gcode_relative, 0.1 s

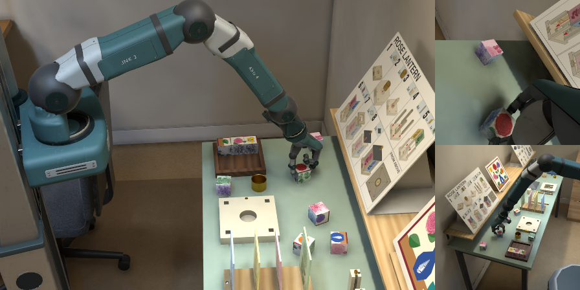R 670 2 34, -20 -8 -98, 97 9 -20, 23, tips 15 19 124, 15 72 125, 6 43 69. Base. Camera 107 -1202 1129, 20 77 -60, 96 -29 -4

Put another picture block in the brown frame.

G91 G1 X0.1 Y0.9 Z-0.3 A-2.6 B-0.6 C5.7 S8.3
